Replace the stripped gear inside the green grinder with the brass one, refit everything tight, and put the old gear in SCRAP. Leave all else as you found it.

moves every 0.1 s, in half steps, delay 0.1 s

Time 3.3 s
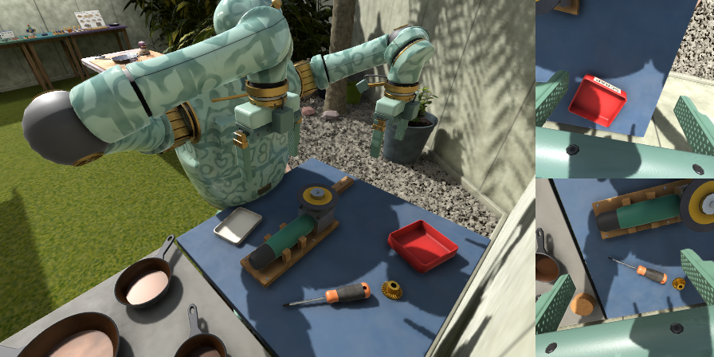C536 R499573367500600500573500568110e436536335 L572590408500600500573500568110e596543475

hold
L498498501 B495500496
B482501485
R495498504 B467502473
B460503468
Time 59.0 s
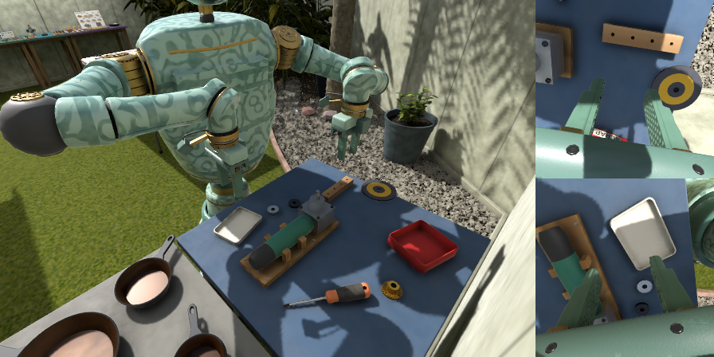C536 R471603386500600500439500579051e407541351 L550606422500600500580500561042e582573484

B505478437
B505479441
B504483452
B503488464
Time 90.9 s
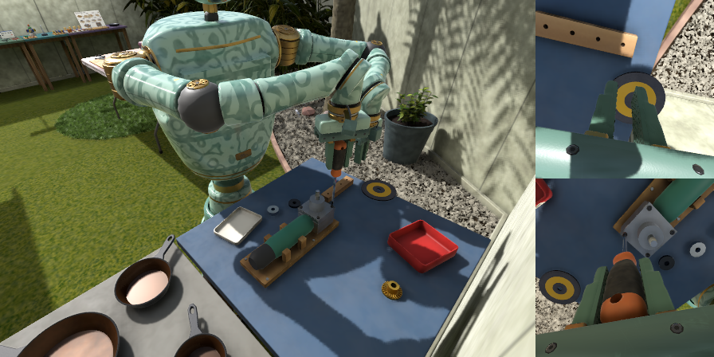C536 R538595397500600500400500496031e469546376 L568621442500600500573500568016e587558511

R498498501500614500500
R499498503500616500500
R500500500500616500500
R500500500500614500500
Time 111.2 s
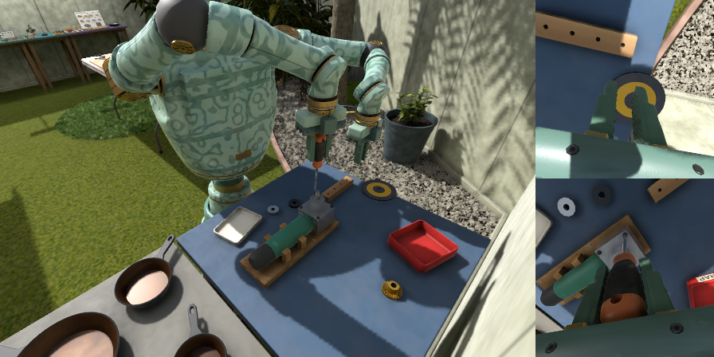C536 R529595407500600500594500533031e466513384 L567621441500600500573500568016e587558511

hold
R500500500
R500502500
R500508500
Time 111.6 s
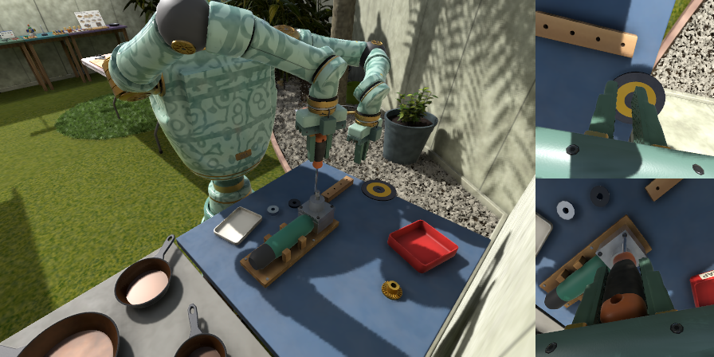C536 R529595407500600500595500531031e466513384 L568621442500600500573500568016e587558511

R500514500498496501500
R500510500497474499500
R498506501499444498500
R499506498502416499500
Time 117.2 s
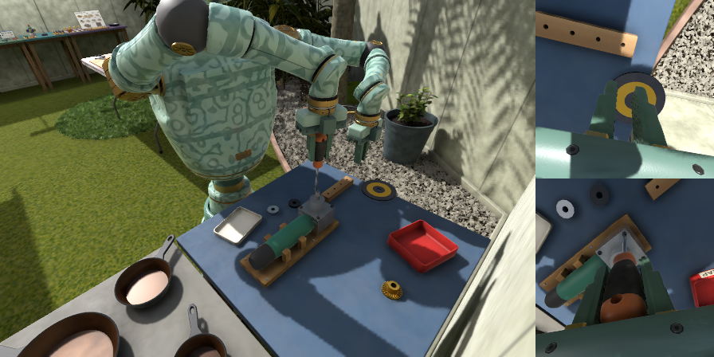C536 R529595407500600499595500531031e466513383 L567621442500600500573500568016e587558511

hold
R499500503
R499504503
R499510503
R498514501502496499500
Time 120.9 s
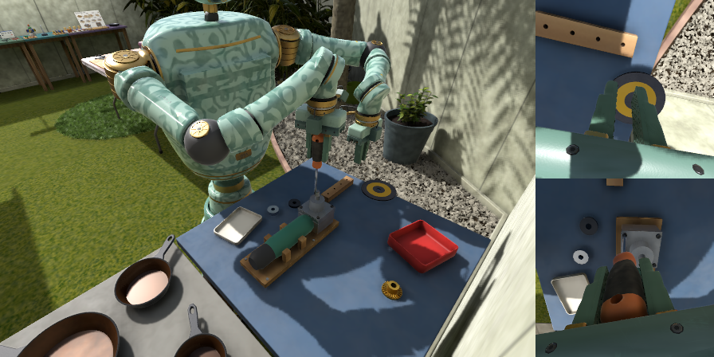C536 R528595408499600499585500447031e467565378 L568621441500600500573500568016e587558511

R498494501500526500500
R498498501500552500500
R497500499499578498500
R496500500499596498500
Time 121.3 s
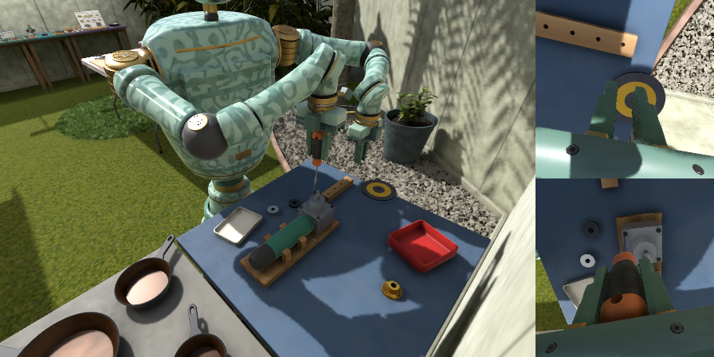C536 R528594408499600499572500431031e467561377 L568621441500600500573500568016e587558511

R491498499502604499500
R491498499502608499500
R489498498500608500500e491464486
R488500496500608500500
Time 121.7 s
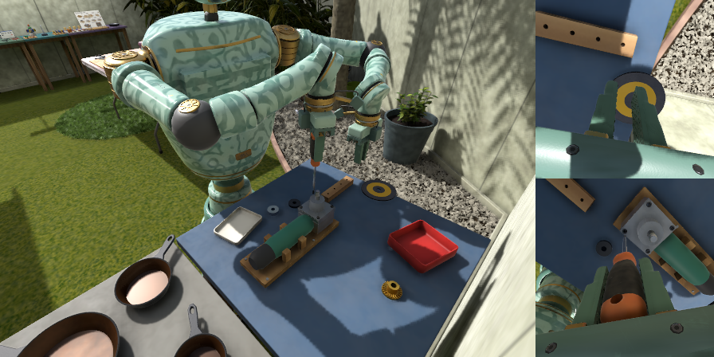C536 R527594407499600500503500400031e465553373 L568621441500600500573500568016e587558511

R488500496500608500500e490470489
R487498494500608500500e487470488
R486500497500606500500e488466490
R487500494500608500500
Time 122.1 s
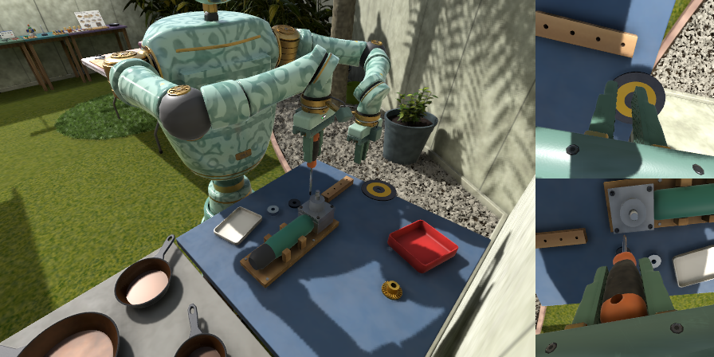C536 R524594406500600501428500430031e462546370 L568621441500600500573500568016e587558511

R486498492500608500500
R486498492501608502500
R488500490501606502500
R490500489500606500500
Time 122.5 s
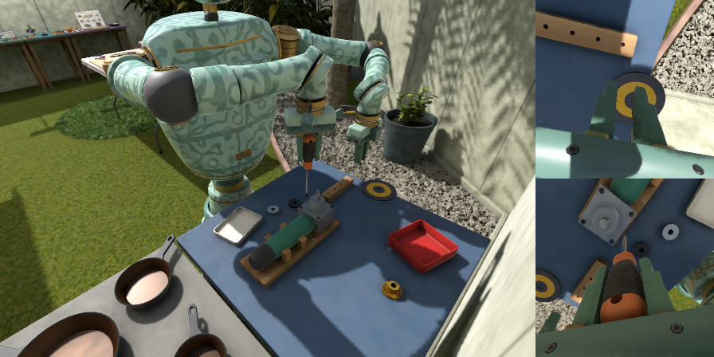C536 R522594405500600501400500506031e459536368 L568621442500600500573500568016e587558511

R491498488500606500500
R491498488500606500500
R491500488498606501500
R493500488500606500500
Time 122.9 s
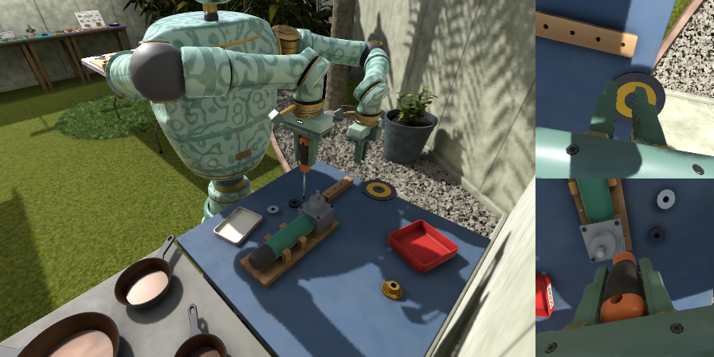C536 R519594402501600501445500583031e456525369 L567621441500600500573500568016e587558511

R494498489500606500500
R494498489500608500500
R495500491500608500500
R497500491500608500500
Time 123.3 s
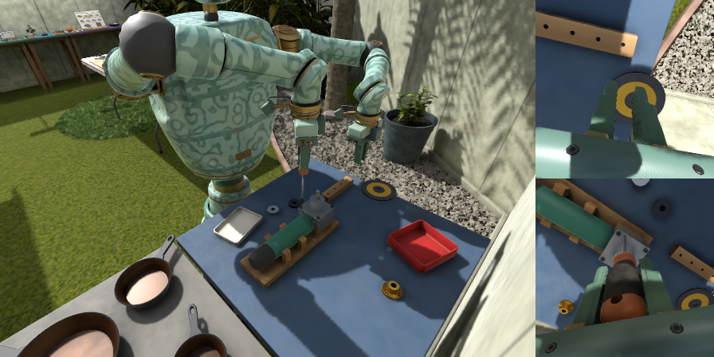C536 R519594399501600500513500599030e455518371 L567621441500600500573500568016e587558511

R497498492498606501500
R498498494498604501500
R499498498500586500500e505476519
R500498500500564500500e503492508
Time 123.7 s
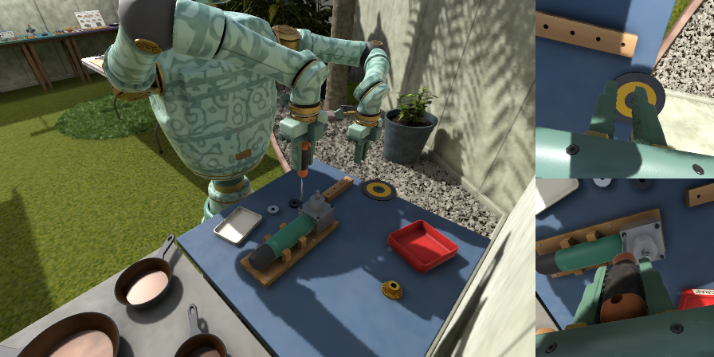C536 R518594397501600499586500552030e456508377 L568621442500600500573500568016e587558511

R499498498500536500500
hold
R498500501
hold
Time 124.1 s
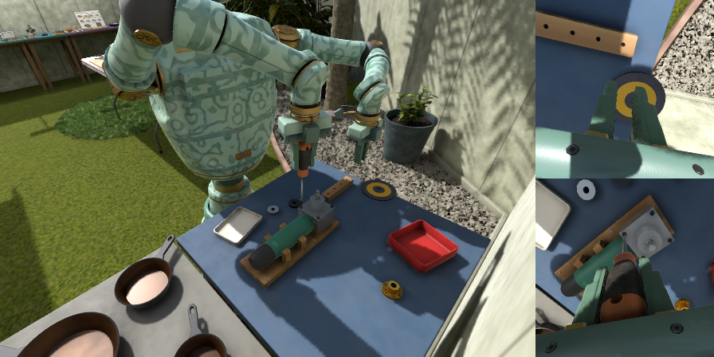C536 R518594397500600499595500531030e456508377 L568621441500600500573500568016e587558511

hold
hold
R500502500
R499506498
R497512499
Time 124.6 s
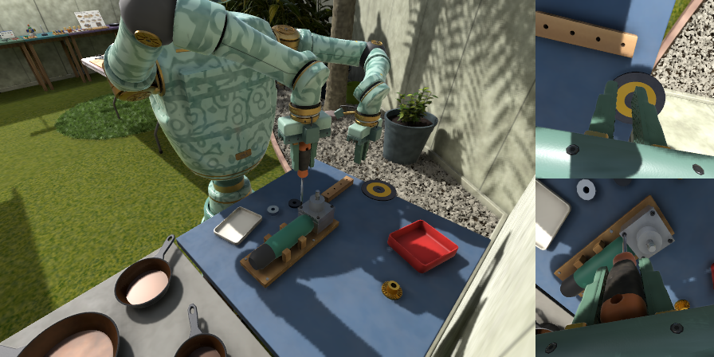C536 R518595397500600499595500531030e456508377 L567621442500600500573500568016e587558511

R498516501500496500500
R499510503500474500500
R500510500500446500500
R500510500502414499500
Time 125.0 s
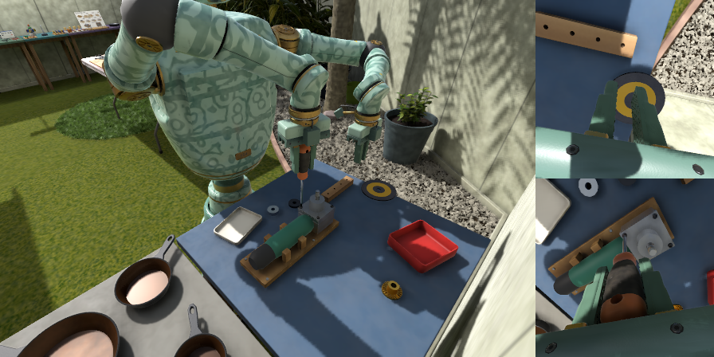C536 R518596397500600499590500544031e456510376 L567621442500600500573500568016e587558511

R500508500502394499500
R498506501502386499500
R500506500502384499500
R500506500502382499500
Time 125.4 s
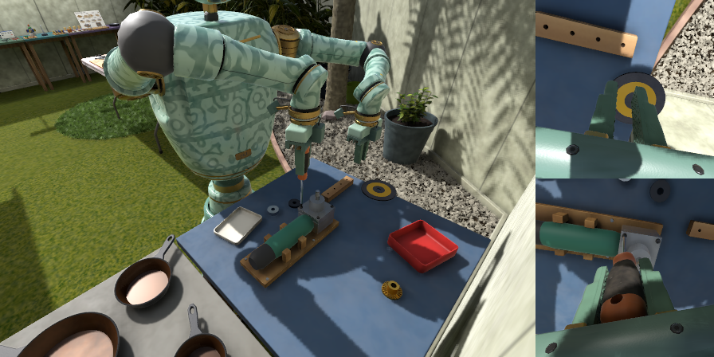C536 R518597397501600499532500595030e455519370 L567621442500600500573500568016e587558511

R500506500502384499500
R499506503502384499500
R499506503502382499500
R499506503502382499500
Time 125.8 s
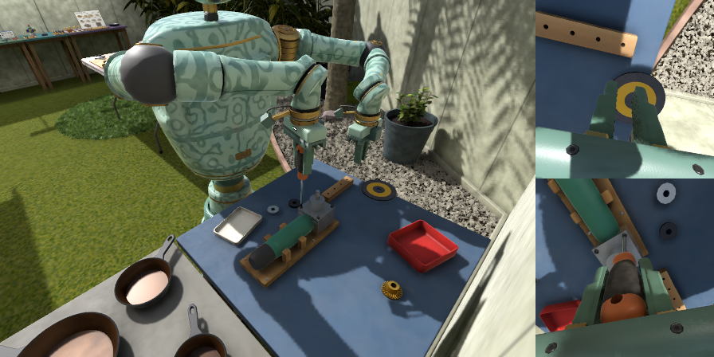C536 R518597397500600500447500585030e454529366 L567621442500600500573500568016e587558511

R498506501502382499500
R498506501502382499500
R498506501503384501500
R498506501503382501500
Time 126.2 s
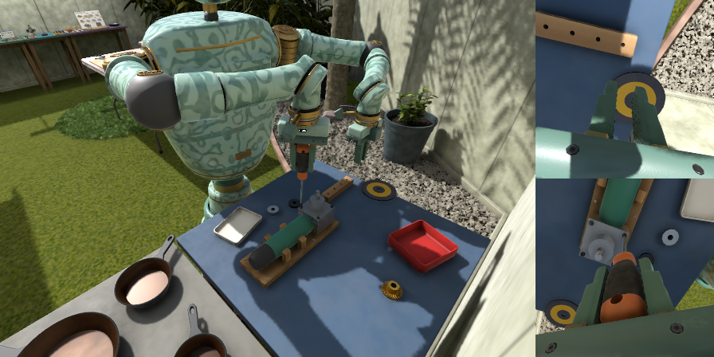C536 R518597397500600500401500512030e453538364 L567621442500600500573500568016e587558511

R498506501502382499500
R498506501502382499500
R498504501502384499500
R499504503501382502500
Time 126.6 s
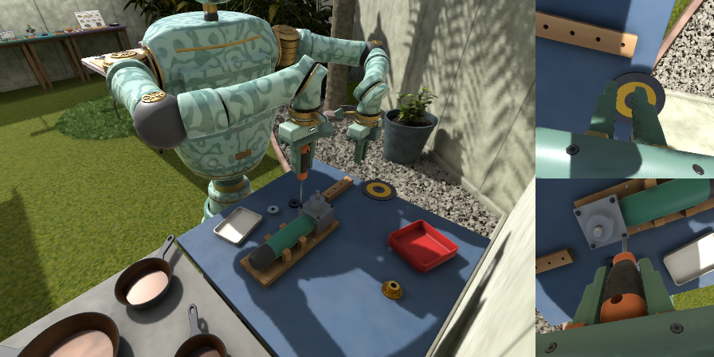C536 R517597397500600500428500431030e453547364 L567621442500600500573500568016e587558511

R499504503501382502500e505550509
R498504501502382499500
R498504501502388499500
R498504501502406499500
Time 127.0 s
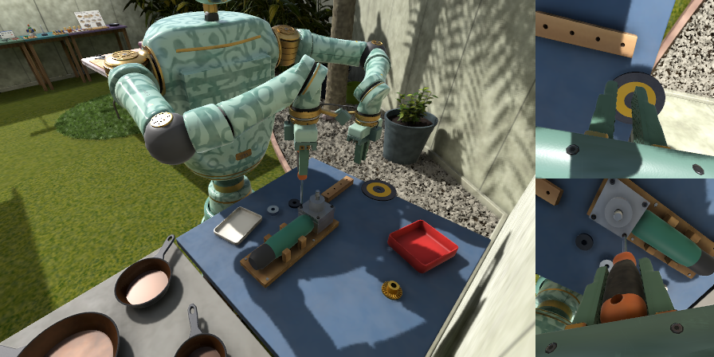C536 R517597397499600499508499400030e454556365 L568621442500600500573500568016e587558511

R498502501500430500500
R498494501500460500500
R498488501501490502500
R500488500500524500500
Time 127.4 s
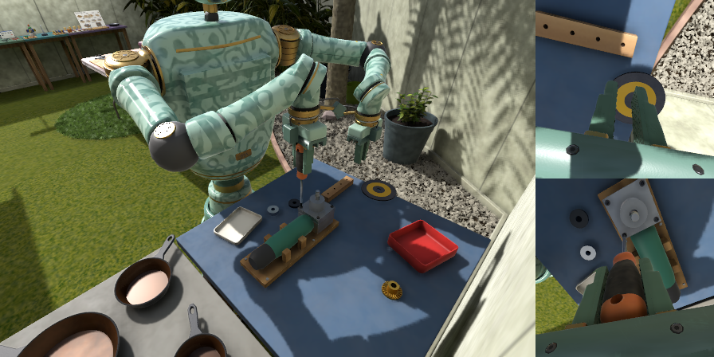C536 R517596397499600499549500413030e455561367 L568621441500600500573500568016e587558511

R500494500500554500500e498480494
R498498501502584499500
R500498500500604500500
R501498502500612500500e498464494
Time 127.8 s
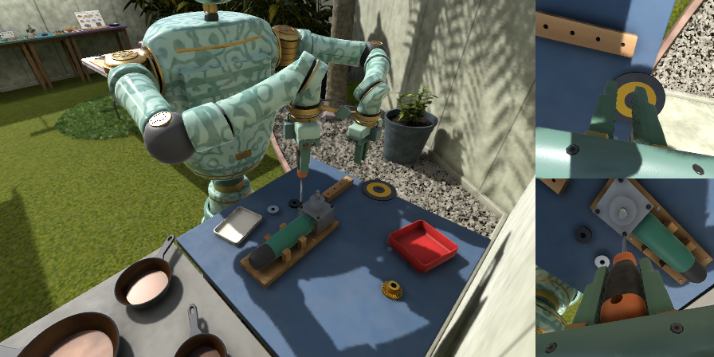C536 R517595397499600500502500400030e454556365 L568621441500600500573500568016e587558511

R499498503500616500500
R498500501500614500500
R500500500500614500500
R500498500500616500500
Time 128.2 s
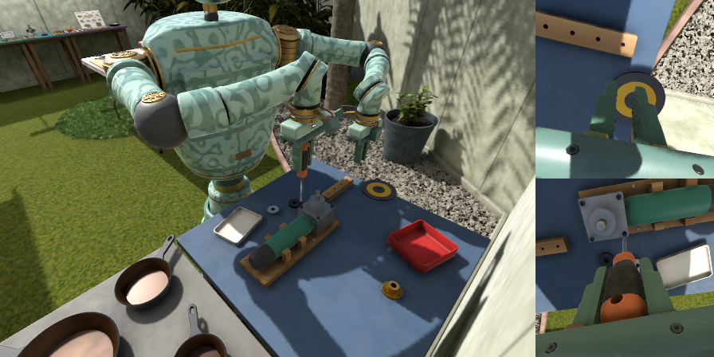C536 R517595397499600501424500435030e454547364 L568621441500600500573500568016e587558511

R500498500498614501500
R500498500498614501500
R500498500500614500500
R498500501500614500500
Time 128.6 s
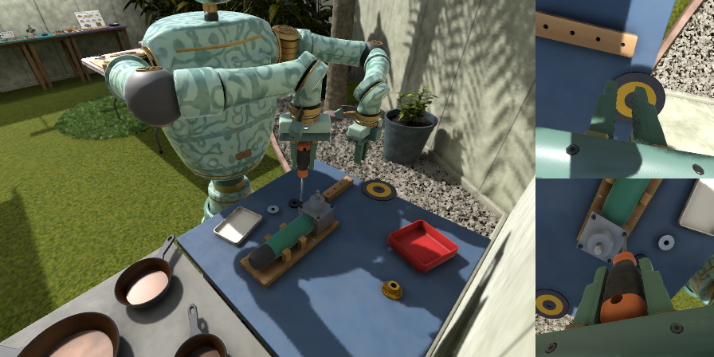C536 R518595397500600501402500518030e453537364 L568621442500600500573500568016e587558511

R498500501500614500500
R501498502500616500500
R501498502500616500500
R498498501498616501500
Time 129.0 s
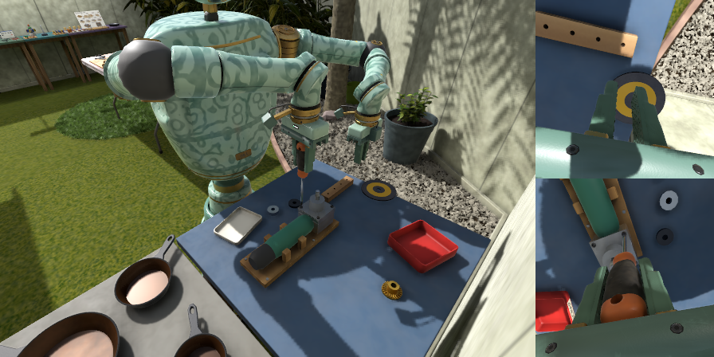C536 R518595397501600501461500592030e454525367 L568621441500600500573500568016e587558511

R498498501500616500500
R500498500500616500500
R500500500500616500500
R498500501498614501500
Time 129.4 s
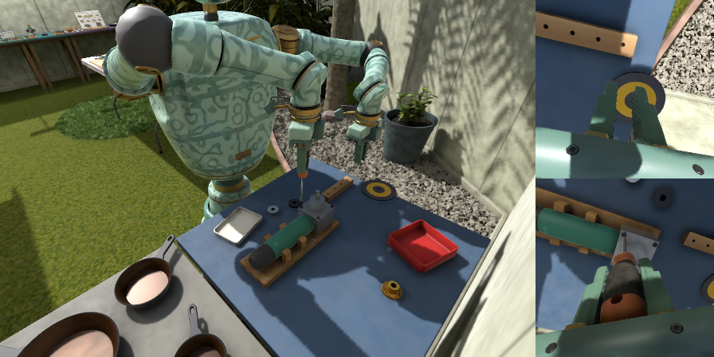C536 R518595397501600500537500593030e454517371 L567621441500600500573500568016e587558511

R498498501498612501500
R500498500500594500500
R500498500500570500500e503490509
R497498499500538500500
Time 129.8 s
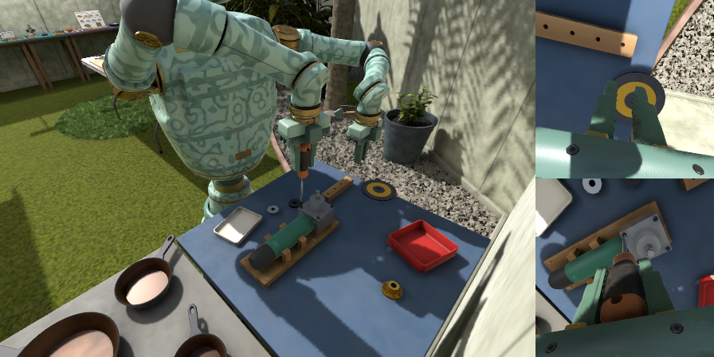C536 R518595397500600500593500536030e456509377 L568621442500600500573500568016e587558511

hold
hold
hold
R500500500498500501500
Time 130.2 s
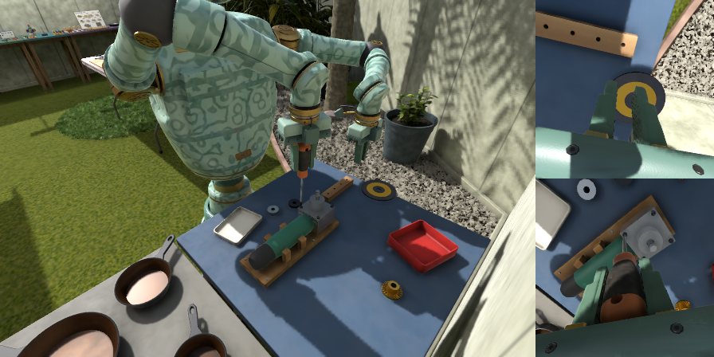C536 R518595397500600500595500531030e456509377 L567621442500600500573500568016e587558511

R500504500
R501510502
R501514502499496498500
R498510501499474498500
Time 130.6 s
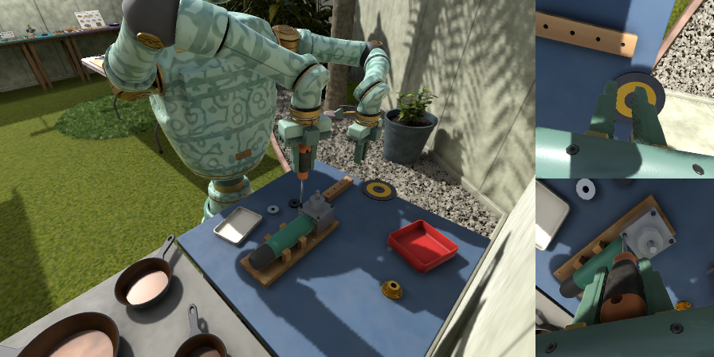C536 R518597397500600499595500532031e457509377 L568621442500600500573500568016e587558511

R500508500502446499500
R499508498502416499500
R500506500502392499500
R500506500502384499500
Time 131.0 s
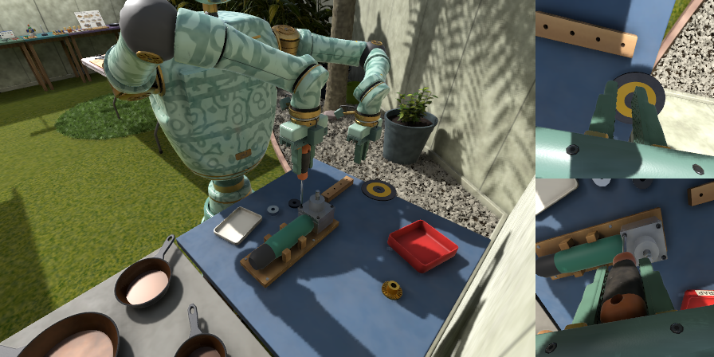C536 R518597397501600499569500572030e456514373 L568621442500600500573500568016e587558511

R500506500502384499500
R500506500502384499500
R500506500502384499500
R498506501502382499500
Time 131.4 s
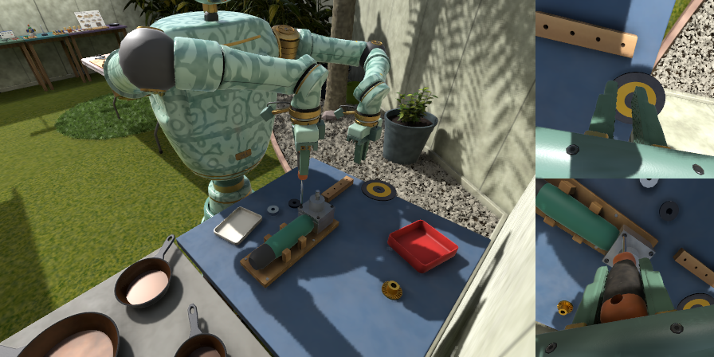C536 R518597397500600500488500599030e454524368 L567621442500600500573500568016e587558511

R498506501501382497500
R498506501502382499500
R500506500502384499500
R500506500502384499500
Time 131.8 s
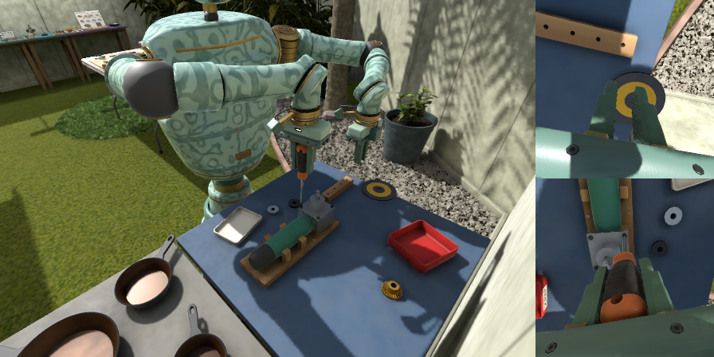C536 R518597397500600500410500543030e453536364 L567621442500600500573500568016e587558511

R498506501502384499500
R498506501502384499500
R498506501502382499500
R498506501502382499500
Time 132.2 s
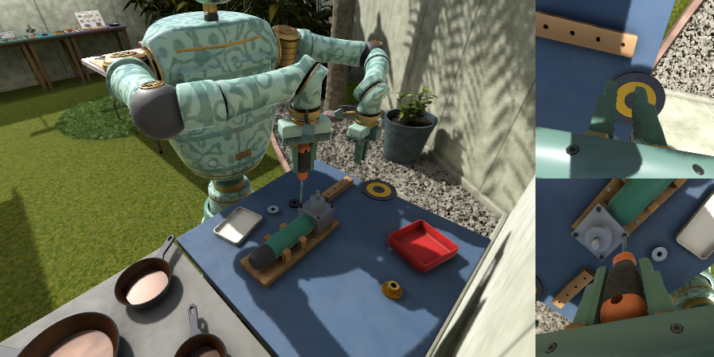C536 R518597397499600500405499468030e453543364 L567621442500600500573500568016e587558511

R498506501502384499500
R498504501502384499500e502552506
R498504501503382501500
R498504501501384502500
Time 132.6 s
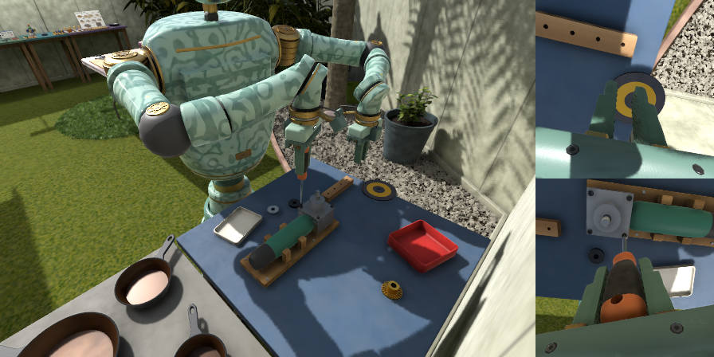C536 R517597397499600500465499406030e454552365 L568621442500600500573500568016e587558511

R498504501500388500500
R498504501502406499500
R498502501502430499500e501536508
R498496501500460500500
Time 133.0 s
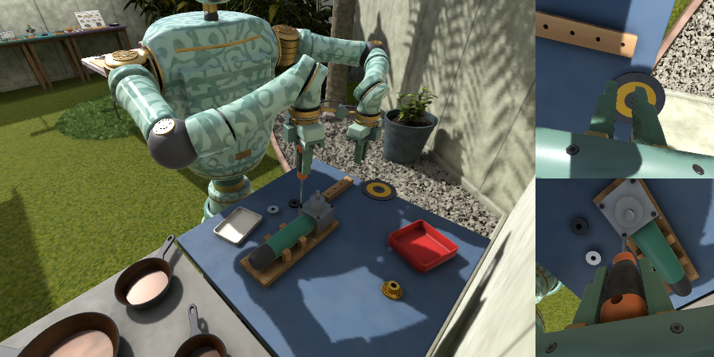C536 R517597397499600499544500410030e455561367 L567621441500600500573500568016e587558511

R498488501500490500500
R498488501500524500500
R500494500500554500500
R500498500500584500500
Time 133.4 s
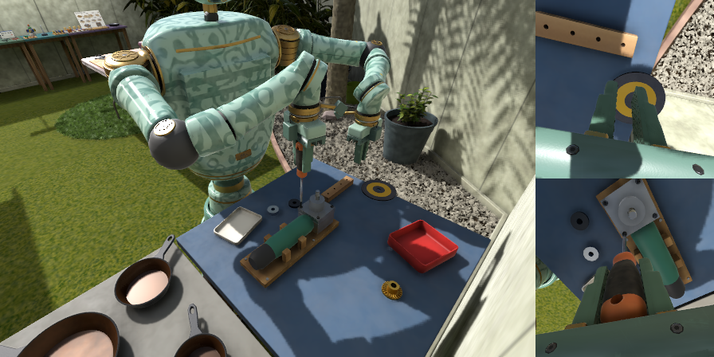C536 R517595397499600499530500405030e455558366 L567621441500600500573500568016e587558511

R500500500500604500500
R498498501500612500500e495464491
R499498503500614500500
R501498502500616500500
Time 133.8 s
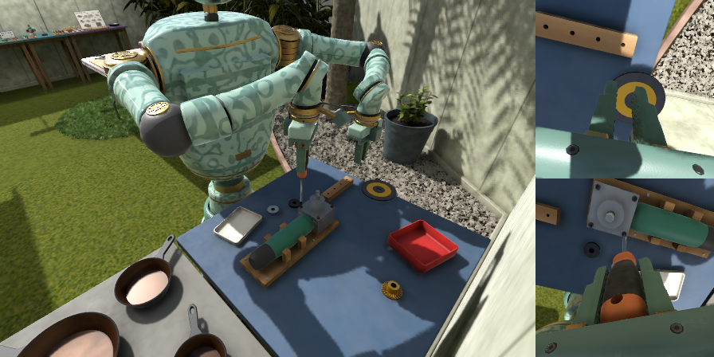C536 R517595397499600500449500414030e454549364 L567621441500600500573500568016e587559511

R500498500499614498500
R500498500499616498500
R500498500500614500500
R500500500500614500500
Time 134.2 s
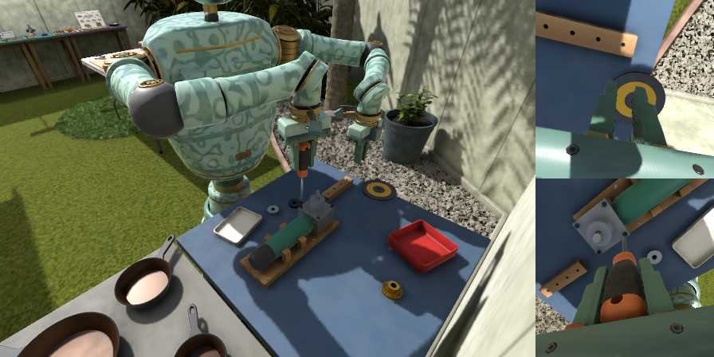C536 R518595397500600501403500474030e453542364 L567621441500600500573500568016e587558511

R498500501500616500500
R498498501500614500500
R500498500500616500500
R500498500500614500500
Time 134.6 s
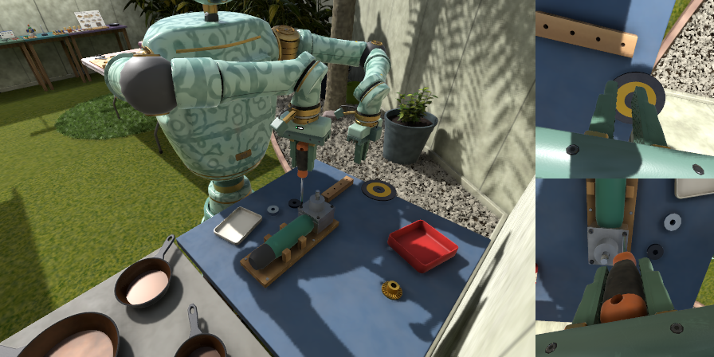C536 R518595397501600501419500558030e453532365 L567621441500600500573500568016e587558511

R500498500500616500500
R498498501500616500500
R499498503500616500500
R500498500500616500500
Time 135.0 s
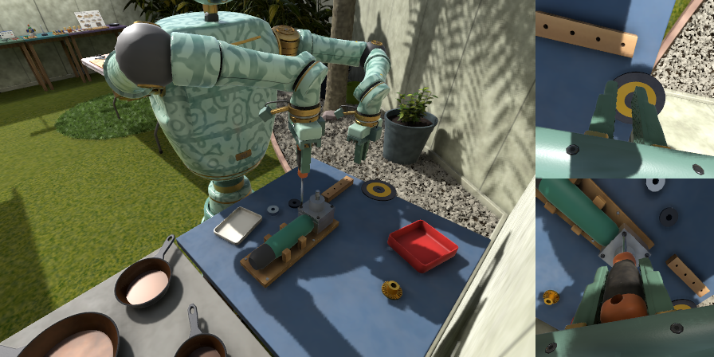C536 R518595397501600500494500600030e453522368 L567621441500600500573500568016e587558511

R500500500500616500500
R498500501498614501500
R498498501498610501500
R500498500500594500500
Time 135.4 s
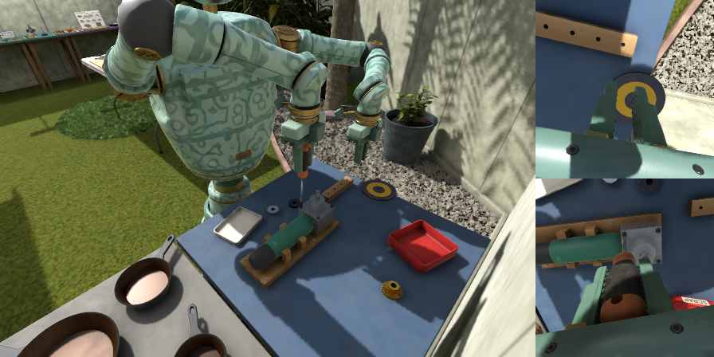C536 R518595397501600499573500568030e455512374 L568621441500600500573500568016e587558511

R500498500500568500500e500490506
R497498499500538500500
hold
hold
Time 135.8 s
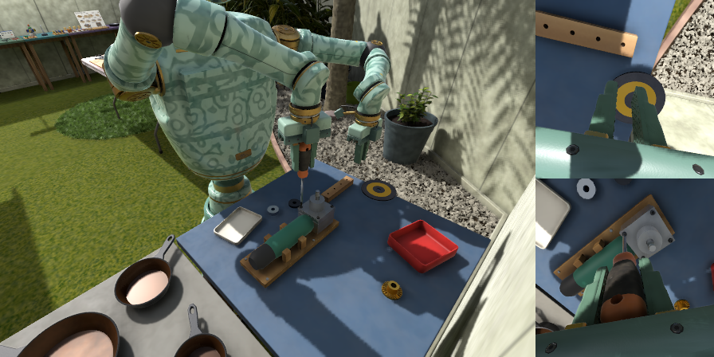C536 R518595397500600499595500531030e456509377 L568621441500600500573500568016e587558511

R501498502500500500500
R501500502
R498510501
R498516501500496500500
